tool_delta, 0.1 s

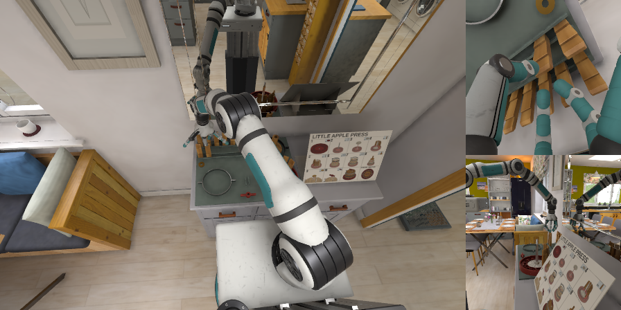R -143 850 660, 0 100 0, -7 0 100, 28, tips 0 -22 147, 112 -37 130, 13 17 147, -13 18 147, -111 -36 131. Base. Camera 1017, 0 83 55, 100 0 0

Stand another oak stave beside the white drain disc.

R500500505500500500495t500504500i500500500m498497500r502497500l498499498 B500500500
